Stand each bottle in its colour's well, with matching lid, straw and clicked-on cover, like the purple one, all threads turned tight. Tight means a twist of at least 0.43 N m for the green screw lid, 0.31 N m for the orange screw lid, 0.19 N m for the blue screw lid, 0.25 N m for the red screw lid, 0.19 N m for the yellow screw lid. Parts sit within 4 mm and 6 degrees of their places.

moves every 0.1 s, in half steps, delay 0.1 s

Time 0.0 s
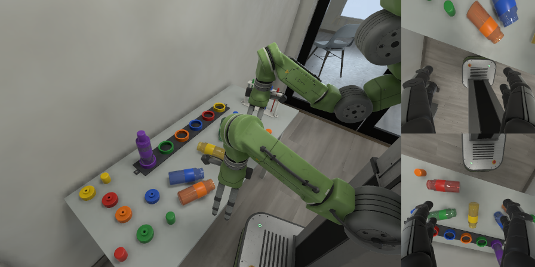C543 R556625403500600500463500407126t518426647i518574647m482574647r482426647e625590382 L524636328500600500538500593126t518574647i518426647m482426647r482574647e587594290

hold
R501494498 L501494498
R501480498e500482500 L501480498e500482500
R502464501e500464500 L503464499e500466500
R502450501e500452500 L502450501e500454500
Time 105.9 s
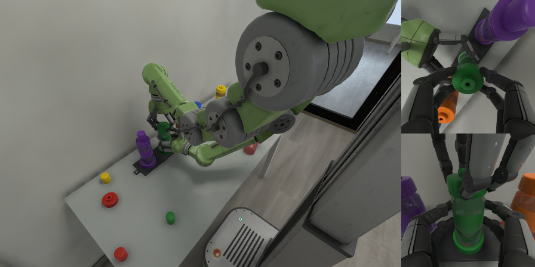C543 R461665417425521563565500576049t518468646i518533646m482533646r482467646e569605384 L461649419500600500404500527039t519527646i518472646m482472646r482527645e503591354

L501502498499616502500i502537484m502537484r502464484
L501502498500616500500i502537484m502537484r502464484
L501502498500616500500i502537484m502537484r502464484
L502502497502614501500i502537484m502537484r502464484
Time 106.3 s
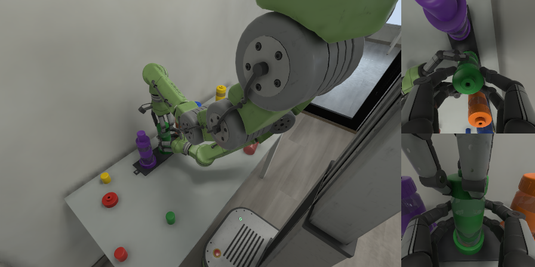C543 R461665417425521563565500576049t518468646i518533646m482533646r482467646e569605384 L461649419500600500454500589039t519527646i518472646m482472646r482527645e503590354

L504502497502614501500i502537484m502537484r502464484
L501502498500616500500i502537484m502537484r502463484e500502500
L501502498500616500500i502537484m502537484r502463484
L501502498500614500500i502537484m502537484r502463484
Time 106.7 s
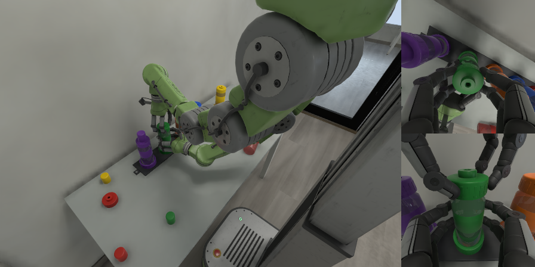C543 R461665417425521563565500576049t518468646i518533646m482533646r482467646e570606384 L461649418500600500534500594039t519527646i518472646m482472646r482527645e503590354

L503502499500614500500i502537484m502537484r502463484
L503502499502614501500i502537484m502537484r502463484
L501502498502608501500i502537484m502537484r502464484
L501502498500570500500i502537484m502537484r502463484
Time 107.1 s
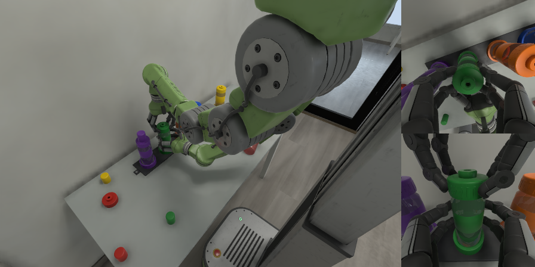C543 R461665417425521563565500576049t518468646i518533646m482533646r482467646e570606384 L461649419500600500592500539039t519527646i518472646m482472646r482527645e503589354

L501502498500528500500i502537484m502537484r502463484
Li502537484m502537484r502463484
Li502537484m502537484r502463484
Lt499481493i502529489m502529489r502471489
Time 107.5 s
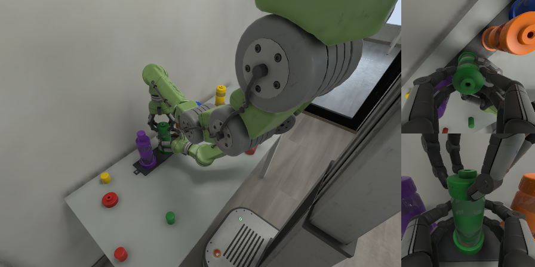C543 R461665417425521563565500576049t518468646i518533646m482533646r482467646e570606384 L461649419500600500600500509041t519528646i518471646m482472646r482528646e503589354

L503500499t500493499i501510498m501510498r501490498
L503498499t500501500i500499500m500500501r500500501
Rt500527491m500460483 Lt500501500i500499500m500499500r500501500
Lt500501500i500499500m500499500r500501500
Lt500502500i500499500m500498500r500501500
L501500498500492500500t500505500i500495500m500495500r500505500
L501498498500454500500t499509500i500491500m500491500r500509500
L501498498500414500500t499506500m500493500r500509500
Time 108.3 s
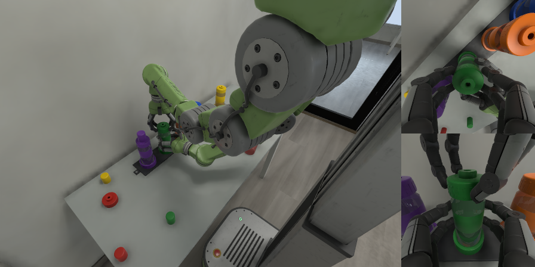C543 R461665417425521563565500576049t519468646i518533646m482533646r482467646e570606384 L461649419500600500599500511048t519532646i518468646m482468646r482531646e503589354

L503498499500392500500t500503500i500496500m500496500r500504500
L503498499500390500500m500499500
L503498499500390500500
L501498498500388500500
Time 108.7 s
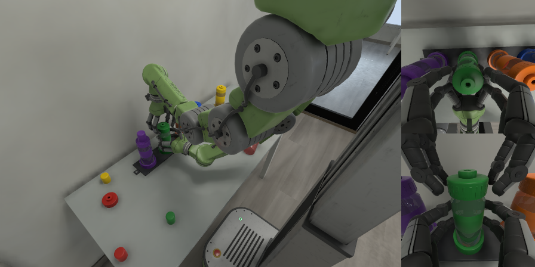C543 R461665417425521563565500576049t519468646i518533646m482533646r482467646e570606384 L461649418500600500569500573060t519538646i518461646m482462646r482538646e503590354

L501498498500388500500
L503500499500388500500
L503500499499388502500
L503498499499390502500
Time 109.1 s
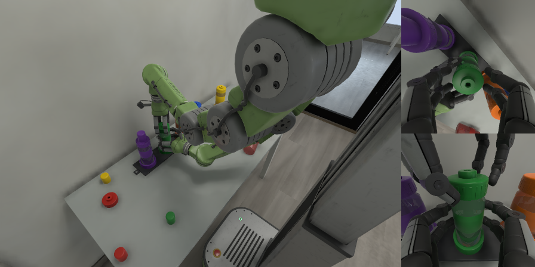C543 R461665417425521563565500576049t519468646i518533646m482533646r482467646e570606384 L461649418500600500485500599060t519538646i518461646m482462646r482538646e503591354

L501498498500390500500
L501498498500388500500
L501498498500388500500
L503500499500390500500
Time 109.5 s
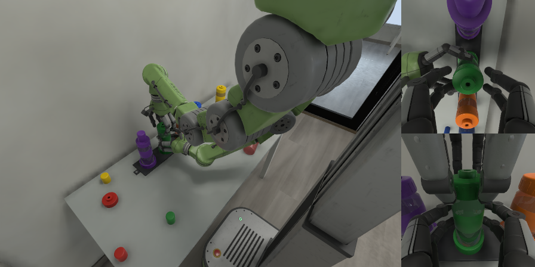C543 R461665417425521563565500576049t519468646i518533646m482533646r482467646e570606384 L461649418500600500424500565060t519538646i518461646m482462646r482538646e503591354

L502498501500390500500
L503498499500388500500
L501498498500388500500
L501500498500388500500
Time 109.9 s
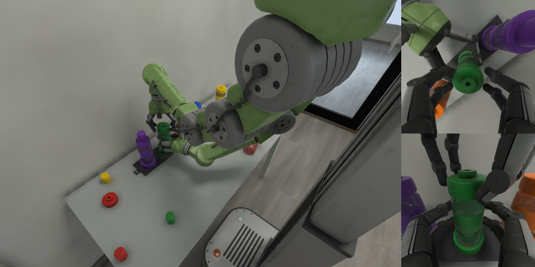C543 R461665417425521563565500576049t519468646i518533646m482533646r482467646e570606384 L461649419500600500402500480060t519538646i518461646m482462646r482538646e503592354

L501498498500390500500
L503498499500390500500
L503498499500388500500
L503498499500396500500
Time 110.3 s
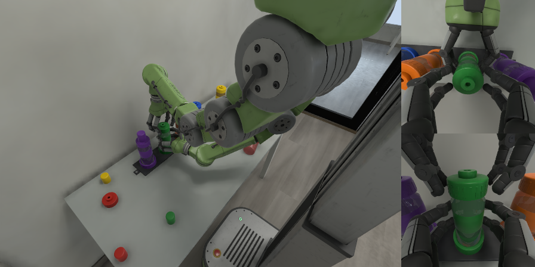C543 R461665417425521563565500576049t519468646i518533646m482533646r482467646e570606384 L461649418500600500446500416060t519538646i518461646m482462646r482538646e503592354

L501498498500434500500
L501498498500474500500
hold
hold
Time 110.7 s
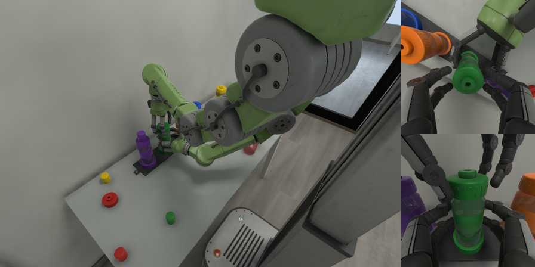C543 R461665417425521563565500576049t519468646i518533646m482533646r482467646e570606384 L461649418500600500484500401060t519538646i518461646m482462646r482538646e503592354

L503502499t500498500i500503500m500503500r500497500
Lt500492500i500508500m500508500r500492500
Lt500488500i500512500m500512500r500488500
L501500498500508500500t500489500i500512500m500511500r500488500
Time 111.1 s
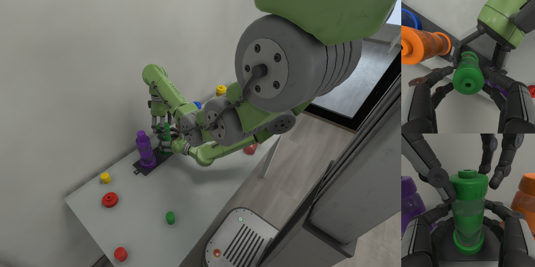C543 R461665417425521563565500576049t519468646i518533646m482533646r482467646e570606384 L461650418500600500484500401051t519533646i518466646m482467646r482534646e503592354

L501500498500546500500t500495499i500508499m500509499r500491499
L503500499500586500500t500485495i500522493m500523493r500477493
L503500499500606500500t499475490i500536484m500536484r500464484
L503500499500610500500t499474489i500538483m500538482r500462482
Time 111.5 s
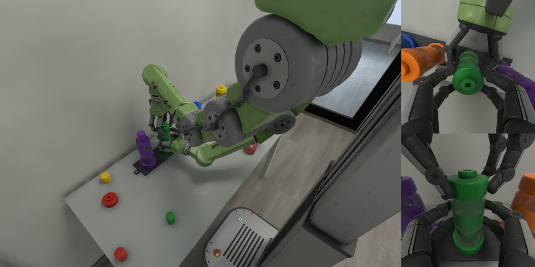C543 R461665417425521563565500576049t519468646i518533646m482533646r482467646e570606384 L461650418500600500446500416041t519528646i518471646m482472646r482529646e503592354

L501498498500612500500i500537484m500537483r500463483
L501498498500614500500r500464484
L501498498500612500500t499475490
L503498499500612500500
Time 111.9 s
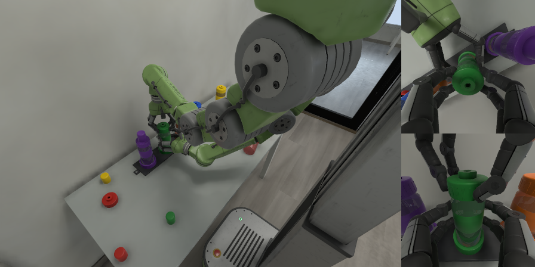C543 R461665417425521563565500576049t519468646i518533646m482533646r482467646e570606384 L461650418500600499402500482040t519527645i518472645m482472646r482528646e503591354

L503498499502612501500
L503498499502612501500
L501498498500612500500
L501498498500612500500
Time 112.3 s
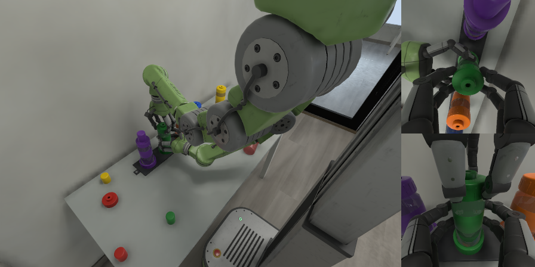C543 R461665417425521563565500576049t519468646i518533646m482533646r482467646e570606384 L461650418500600500419500558040t519527645i518472645m482472646r482528646e503591354

Re497498501 L501498498500612500500e499504502
L503498499502612501500
L502498501502612501500
L503498499500608500500
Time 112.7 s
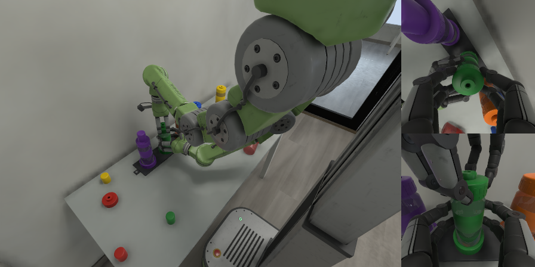C543 R461665417425521563565499576049t519468646i518533646m482533646r482467646e570606384 L461650418500600500487500599040t519527645i518472645m482472646r482528646e503591354

L501498498500582500500
L501498498500556500500
L501498498502542501500
L503498499502538501500
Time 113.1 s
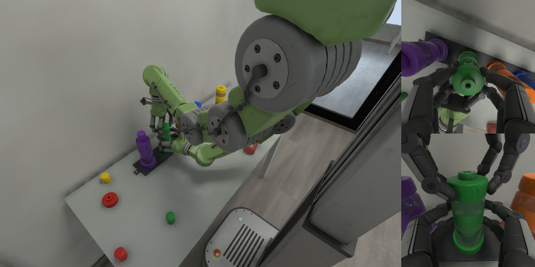C543 R461665417426521564565499576049t519468646i518533646m482533646r482467646e570606384 L461650418500600500540500592040t519527645i518472645m482472646r482528646e503591354

L501496498500538500500
L501498498500540500500
L502498501500540500500
Ri501462486m501461485r501540485 L503498499500540500500
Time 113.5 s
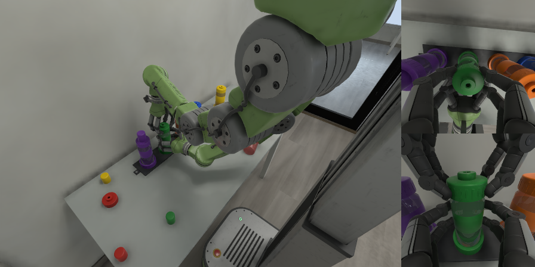C543 R461665417426521564566500575049t519467646i518532646m482532645r482466646e569606384 L461650418500600500560500580039t520527645i518472645m482473646r482528646e503591354

L503496499500532500500
L503498499500522500500
L502498501500518500500
L500498500501518498500
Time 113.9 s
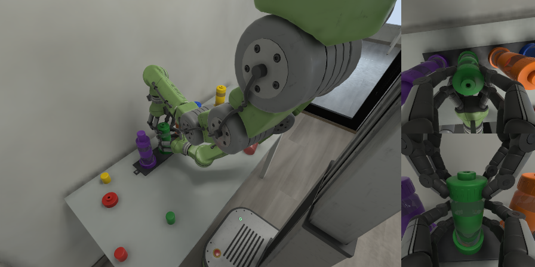C543 R461665417427521565566500575049t519467646i518532645m482532645r482466647e569606384 L461650418500600500575500566039t520527645i518472645m482473646r482528645e503590354

L500496500501518498500
L503496499502518501500
L503498499502518501500
R503498499500500500500i501463487m501462486r501541484 L501498498500498500500
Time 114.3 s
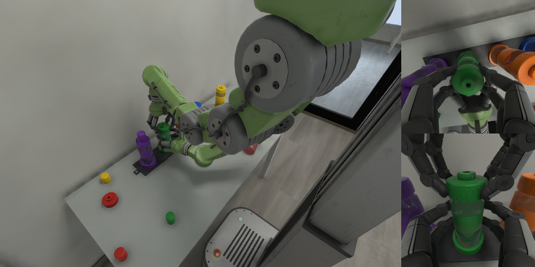C543 R461665418427521565567500574049t519466646i518532645m482532645r482466647e569605384 L461650418500600500581500559039t520527645i518472645m482473645r482528645e503590354

Li501537484m501535484r501464484
Li501536485m501535485r501464485
Li501536485m501535485r501464485
Li501536484m501535484r501464484
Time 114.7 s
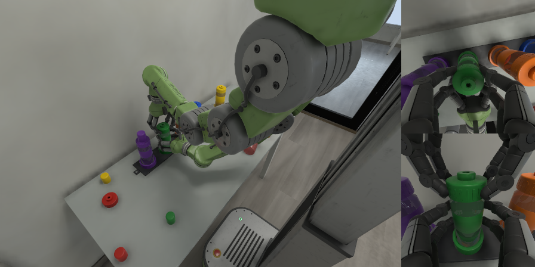C543 R461665418428521566568499574049t519466646i518532645m482532645r482466647e568605383 L460650418500600500579500562039t520527645i518472645m482473645r482528645e503590354

Rt500519495i501475493m501474493r501528492 L503498499500502500500t499484495i501525492m501524492r501475492
R504498497t500505499i500494499m500494499r500507499 L503496499t500496499i500506499m500506499r500494499
Rt500499500i500501500m500501500r500499500 Lt500501500i500499500m500499500r500501500
R504498497t500499500i500501500m500501500r500499500 L501496498t500501500i500499500m500499500r500501500
Rt500499500i500501500m500501500r500499500 Lt499502500i500499500m500499500r500501500
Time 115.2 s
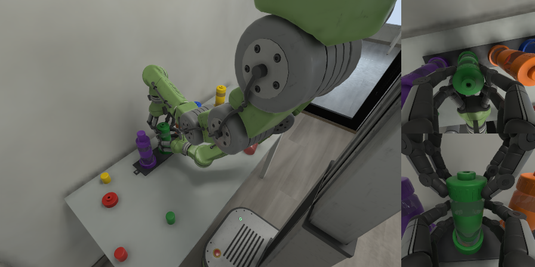C543 R461665418428521566567500574053t519465647i518534646m482534645r482464647e569605383 L461650418500600500579500562042t521528646i518470646m482472646r482529646e503590354

Rt500498500i500501500m500501500r500498500 Lt499502500i500499500m500498500r500501500
R504498497t500494500i500507501m500507501r500494500 Lt499507500i500493500m500492500r500506500
R508496493t500491500i500509501m500509501r500492500 Lt499510500i500491500m500489500r500509500
R514494487t500494500r500494500 L503498499t499507500i500493500m500492500
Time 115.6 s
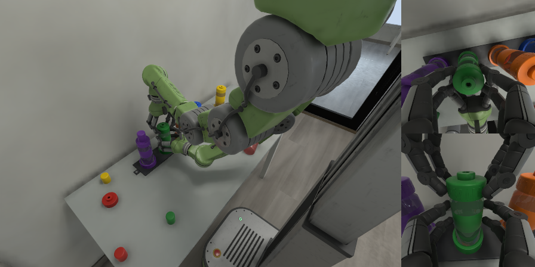C543 R462665417427521565567500574059t519461647i518536646m482536646r482461647e569606384 L460650418500600500579500561049t520532646i518468646m482468646r482532646e503590354

R526492478t500498500 Lt499503501i500497501m500497501r500504501
R540488469
R550484464498500499500m500501500
R557480468496500495500 Lr500499500
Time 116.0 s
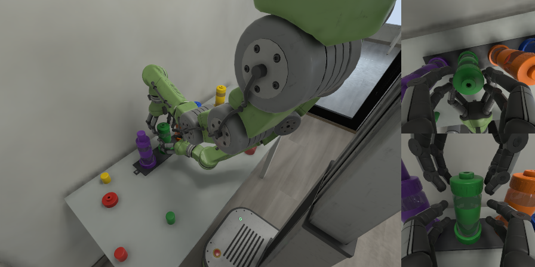C543 R467663413427521565567500575072t519455647i518543647m482543646r482456647e576607383 L460650418500600500579500561063t519539647i518461647m482461647r482540647e503590354

R561474486491500488500
R561468506483500481500 L501494498
R558462523479500477500 L500478500
R556460531476500473500 L504460493500498500500
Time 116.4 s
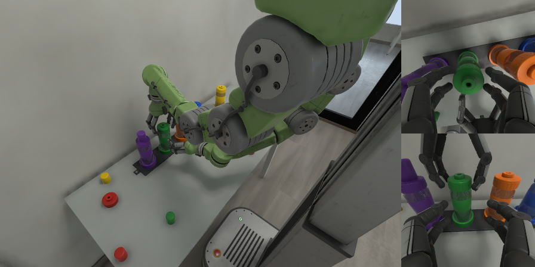C543 R479658410429532563567500575072t519456647i518543647m482544646r482456647e592607386 L461650418500600500579500561062t519539647i518461647m482461647r482539647e503590354

R552460534476500473500 L512444475500492500500
R550460534476500473500 L520446447500478500500
R548460538476502473500 L527474419500458500500
R546460541474502472500 L531506398498442499500
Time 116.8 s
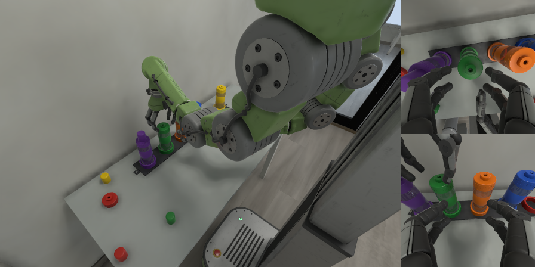C543 R490651417438556555566500575072t519456647i518543647m482544646r482456647e605603387 L462640413500600501575500566062t519539647i518461647m482461647r482539647e505591350

R538460546474500472500 L530524388498432499500
R531460551475500470500 L515530390498430499500
R526462556475500470500 L491536392498430499500
R524464559475500470500 L467538399497430498500
